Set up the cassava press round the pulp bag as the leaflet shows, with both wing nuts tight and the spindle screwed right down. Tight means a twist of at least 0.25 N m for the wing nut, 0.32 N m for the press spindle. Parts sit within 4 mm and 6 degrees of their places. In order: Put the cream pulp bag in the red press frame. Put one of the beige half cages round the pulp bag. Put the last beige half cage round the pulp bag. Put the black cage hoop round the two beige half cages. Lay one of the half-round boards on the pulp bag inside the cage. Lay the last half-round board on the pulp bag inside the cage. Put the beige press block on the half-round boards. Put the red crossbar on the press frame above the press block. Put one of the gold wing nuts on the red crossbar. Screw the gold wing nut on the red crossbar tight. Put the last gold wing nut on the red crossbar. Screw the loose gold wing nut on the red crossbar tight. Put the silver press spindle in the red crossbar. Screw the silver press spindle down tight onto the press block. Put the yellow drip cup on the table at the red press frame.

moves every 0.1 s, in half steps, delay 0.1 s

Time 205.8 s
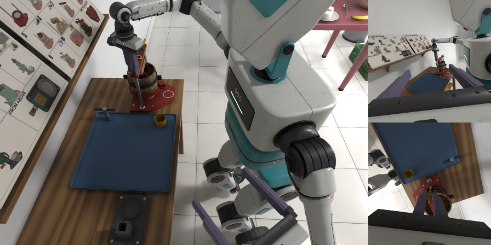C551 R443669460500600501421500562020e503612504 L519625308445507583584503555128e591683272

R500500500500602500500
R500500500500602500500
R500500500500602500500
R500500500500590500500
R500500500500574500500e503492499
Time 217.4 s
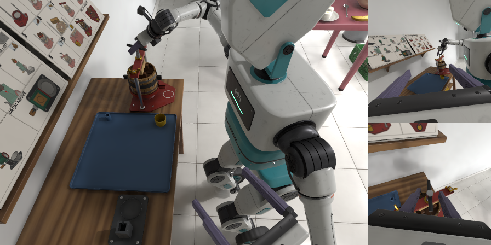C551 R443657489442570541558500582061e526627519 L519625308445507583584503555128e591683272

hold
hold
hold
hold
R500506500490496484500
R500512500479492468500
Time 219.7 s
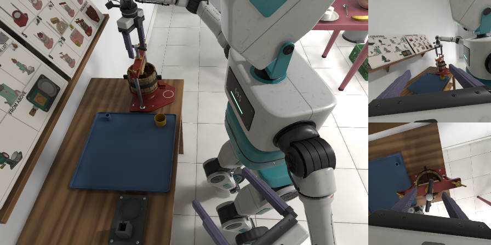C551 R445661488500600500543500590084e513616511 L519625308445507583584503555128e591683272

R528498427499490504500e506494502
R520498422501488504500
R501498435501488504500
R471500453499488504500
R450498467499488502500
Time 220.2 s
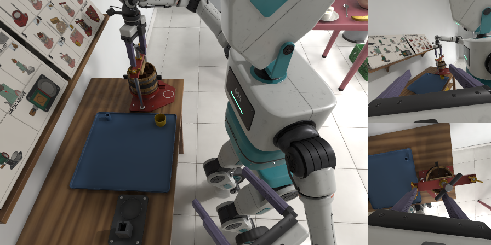C551 R447661472496600501535501594084e512614510 L519625308445507583584503555128e591683272

R437500492499488502500
R437500517499486502500
R455500542501486503500
R478502554502488501500
R511500556500488500500
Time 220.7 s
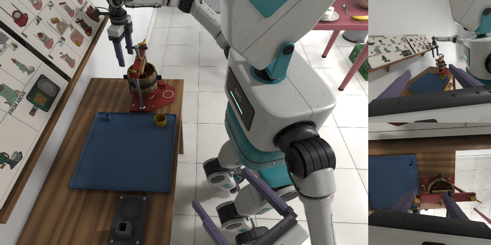C551 R434661475495600500523501597084e504611504 L519625307445507583584503555128e591683272

R538500551502488501500
R561500531502488501500
R575500508500488500500
R571500482501488498500
R556500459501488498500e523506514
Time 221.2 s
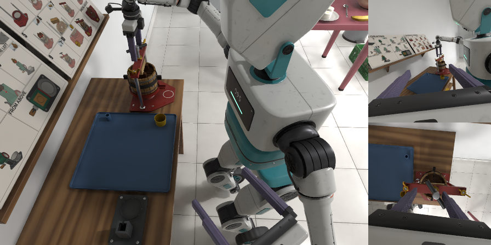C551 R447661482495600500512501599084e514617512 L519625308445507583584503555128e591683272

R528500446501488498500e501488498
R500500443501488498500
R468500449500488500500
R446500465500488500500
R437500492500488500500
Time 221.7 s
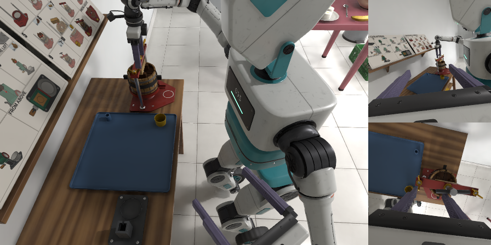C551 R448661470495600501501499600084e512614511 L519625308445507583584503555128e591683272

R438500515500488500500
R455500540499486502500
R482500555499486502500
R514502559501488503500
R541502554502488501500
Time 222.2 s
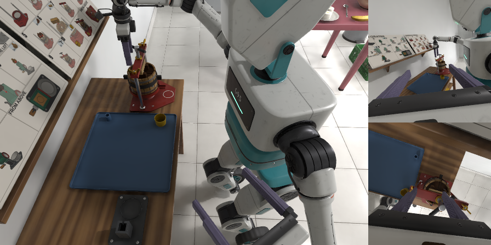C551 R438661477496600499489500599084e507612506 L519625307445507583584503555128e591683272

R565502534502488501500
R576500513502488501500
R570500485501488498500
R552500463501490498500
R522500446501490498500
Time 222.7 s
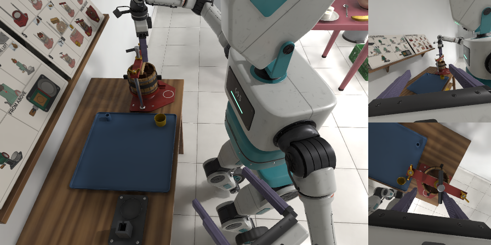C551 R454661481494600500477499597084e518620515 L519625308445507583584503555128e591683272

R496500442501488498500e478474484
R466498449500488500500
R444498465500488500500
R435500491500486500500
R440500516500486500500
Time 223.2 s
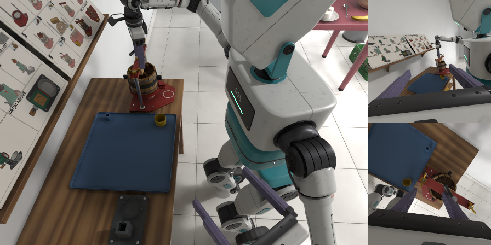C551 R448661469496600500467498594084e512614511 L519625308445507583584503555128e591683272

R463500541499488502500
R487500557499488502500
R517500564501488503500
R542502558502488501500
R563502540502488501500
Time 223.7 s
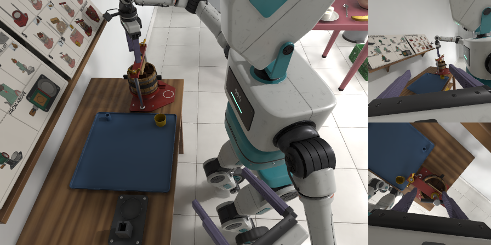C551 R444661481495600499456498590084e511615510 L519625307445507583584503555128e591683272

R574502518503488499500
R567500489503490497500
R550500464503490497500
R520500447501488498500
R492498441501488498500e477472486
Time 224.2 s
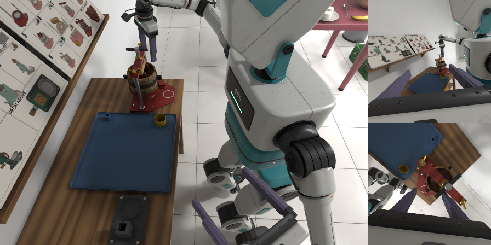C551 R459661480495600501446497584084e521622517 L519625308445507583584503555128e591683272

R465498448500488500500e462462475
R447498463500488500500e459466472
R440500491498486499500e464478475
R444502517499486502500e478486484
R464502545499488502500
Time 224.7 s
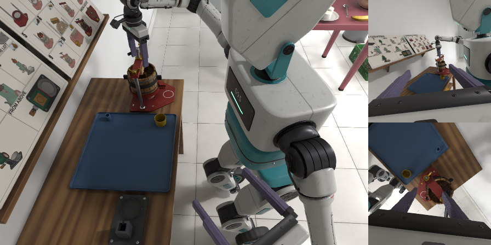C551 R448661472496600500437498577083e512614511 L519625307445507583584503555128e591683272

R486500561499488502500
R517500569502488501500
R542500563501488498500
R561500544501488496500
R561500520502490494500
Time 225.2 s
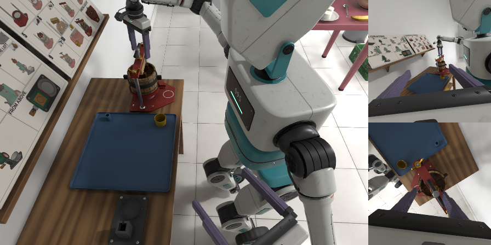C551 R451661486496600499428498569084e517618514 L519625308445507583584503555128e591683272

R510500508502494494500
R453500501500498494500
R437502498
R453502497501502498500
R475500498
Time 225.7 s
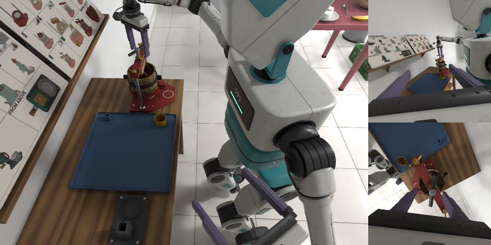C551 R447661488500600499425501566084e515617513 L519625308445507583584503555128e591683272

hold
hold
hold
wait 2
R500498500
hold
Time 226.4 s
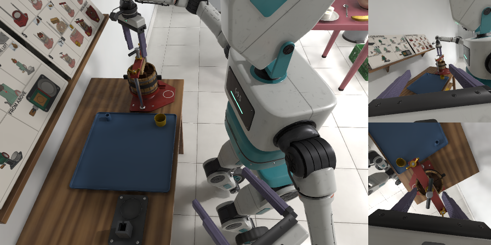C551 R445661488500600500425500567084e512616511 L519625308445507583584503555128e591683272

hold
hold
R501500498500500500460
R501500498500500500460
R500500500500500500460
hold
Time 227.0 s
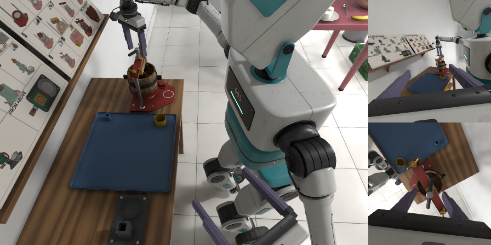C551 R445661487500600499425500567084e512616511 L519625308445507583584503555128e591683272

R500500500500500500460
R500500500500500500460
R500500500500500500460
R500500500500500500469
hold
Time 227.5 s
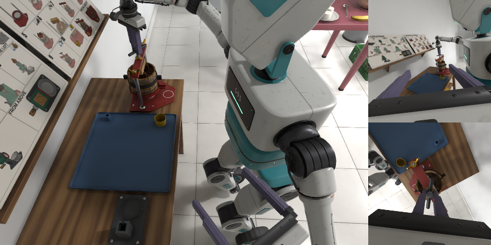C551 R445661487500600500425500567021e512616511 L519625308445507583584503555128e591683272

hold
R500500500500520500500
R500500500500556500500e503490499
R500502500500582500500
R500502500500590500500
R500502500500590500500
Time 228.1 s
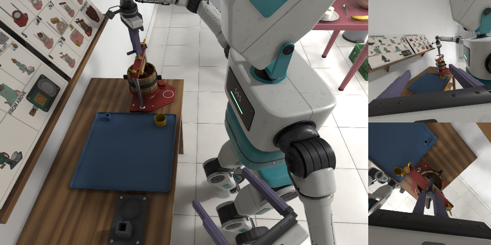C551 R445661487500600499454500589021e513615511 L519625308445507583584503555128e591683272

R500502500500590500500
R500502500501586498500
R500500500501576498500
R500500500500564500500
R500500500500552500500
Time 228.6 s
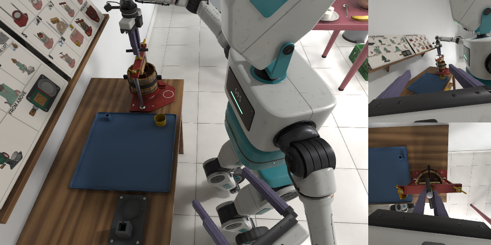C551 R445661487500600500530500596021e513615511 L519625308445507583584503555128e591683272

R500500500500540500500
R500500500500492500500
R500500500500482500500
hold
hold
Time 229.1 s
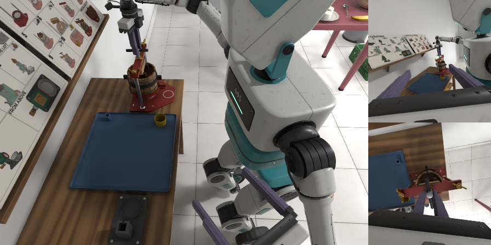C551 R445661487500600500536500593022e512616511 L519625308445507583584503555128e591683272

hold
R500500500500508500540
R500500500500508500540
R500500500500508500540
R500500500500508500540
R500500500500504500519
hold
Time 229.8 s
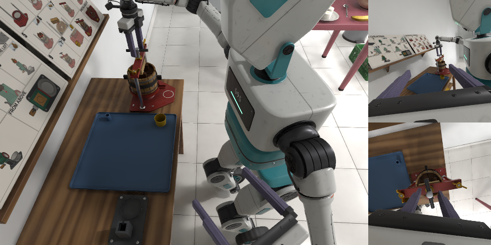C551 R445661487500600500539500592062e512616511 L519625308445507583584503555128e591683272

R500492500
R500474500
R499458497
R501456498
R500466500
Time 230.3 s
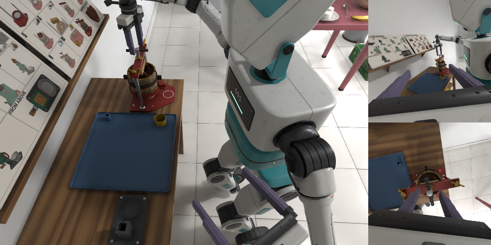C551 R445656487500600500539500592064e512614510 L519625308445507583584503555128e591683272

R499484502
R500496500
R500500500
hold
R502498494500500500512
R509496480501498503500
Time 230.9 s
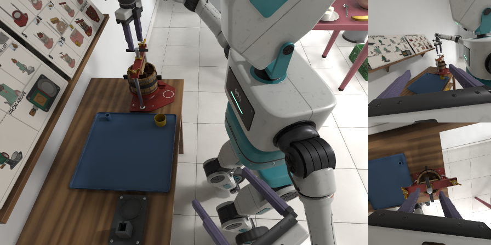C551 R445651487500600500539500592064e511612509 L519625308445507583584503555128e591683272

R520496460503496505500
R532502437502494507500
R537514420502492507500e511498506
R539538416502492507500
R537562422502492507500
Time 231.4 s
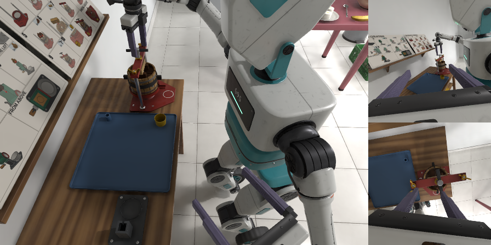C551 R451652474495600502535500594076e513613511 L519625308445507583584503555128e591683272

R532582435500492506500
R528592442501494504500
R524598447501494504500
R524598447499494504500
R523596449499494504500
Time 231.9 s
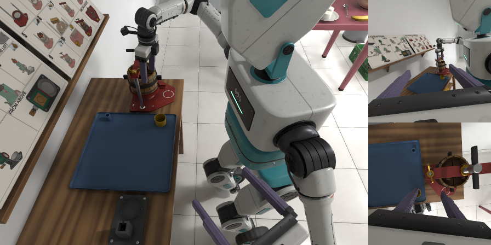C551 R459674456488599505529499596076e513617512 L519625308445507583584503555128e591683272

R523596449501494504500e477506488
R523596449500494506500e472500482
R523592451500496506500e465504478
R520582458499496504500
R515568467499496504500
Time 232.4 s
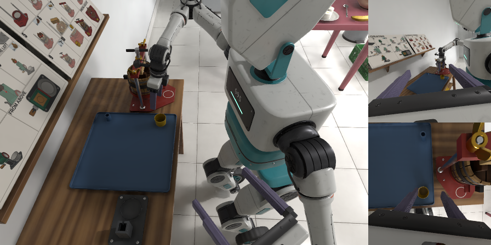C551 R465700442483598505525499597076e505619507 L519625308445507583584503555128e591683272

R512550477
R507530485499498502500
R502514494
hold
hold
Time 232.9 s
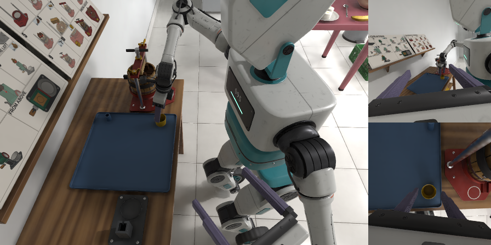C551 R468712436481598504523500597076e499622502 L519625308445507583584503555128e591683272

hold
hold
R498514499500500500497
R499530497
R499542497
R498544499
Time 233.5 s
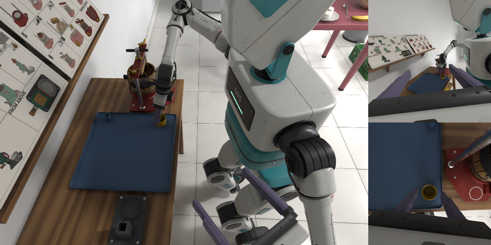C551 R468715436482598504522500597073e498623502 L519625308445507583584503555128e591683272

R496536501
R497526501
R500514500
hold
hold
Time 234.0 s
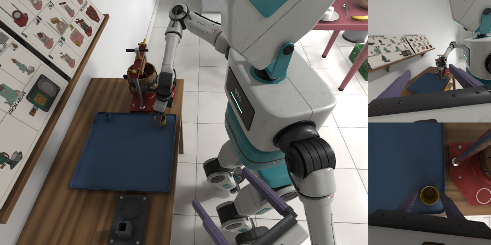C551 R467724436482598504522500597073e495627500 L519625308445507583584503555128e591683272

R500500500500500500460
R500500500500500500460
R500500500500500500460
hold
R500500500500500500460
R500500500500500500490
R500496500500500500490
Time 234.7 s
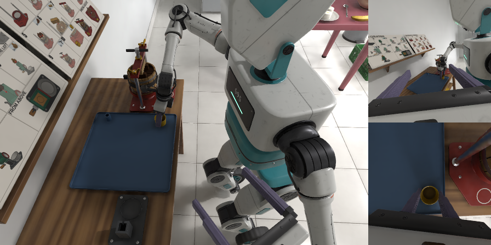C551 R467724436481598504522500597054e495627500 L519625308445507583584503555128e591683272

R499478502500500500490
R501458504501500498500
R508442521500500494500
R513432542499502491500
R523440571496504488500
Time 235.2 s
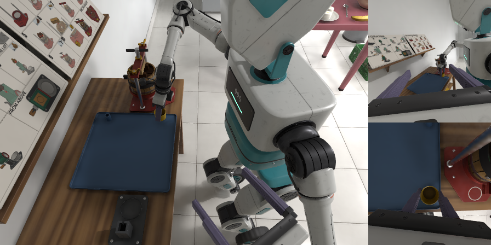C551 R468714440484599504523500597054e499625504 L519625307445507583584503555128e591683272

R530452592496506486500
R532464606499506489500
R533470610502506494500
R530480611504506501500
R527492610504506508500e624564520
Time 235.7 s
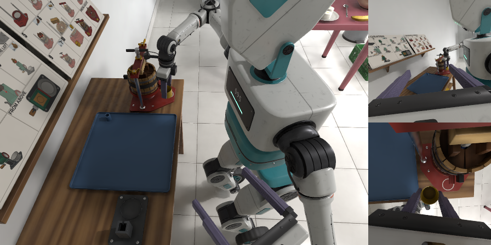C551 R476702466491600502528501596054e528632520 L519625308445507583584503555128e591683272

R523516596506506513500e615554509
R518542573506504513500e591536499
R510566546506502508500e556522496
R503576522503502505500
R499564508
